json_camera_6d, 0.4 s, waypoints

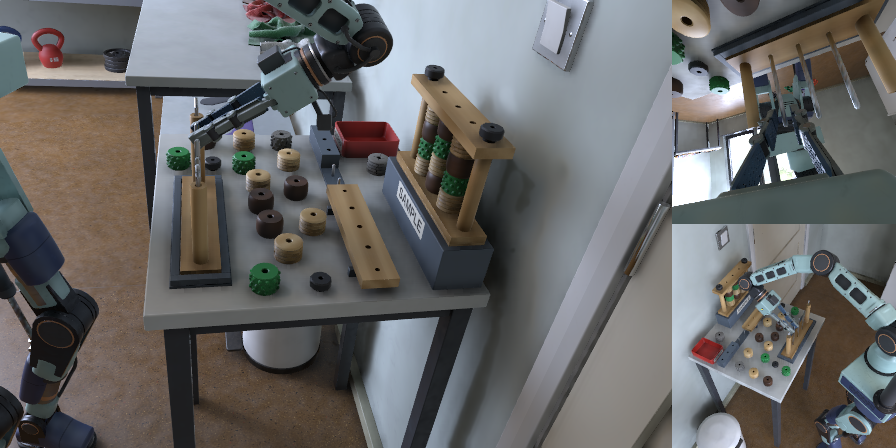R -201 -143 866, -87 46 20, 12 58 -81, 24. Camera 541, 11 -82 -57
{"arm": {"position": [-0.201, -0.143, 0.866], "rotation": [0.484, 0.679, 0.552, 0.117, 0.575, -0.810], "gripper": 0.024}}

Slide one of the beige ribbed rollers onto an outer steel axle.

{"arm": {"position": [-0.197, -0.171, 0.849], "rotation": [0.491, 0.680, 0.545, 0.113, 0.570, -0.813], "gripper": 0.024}}
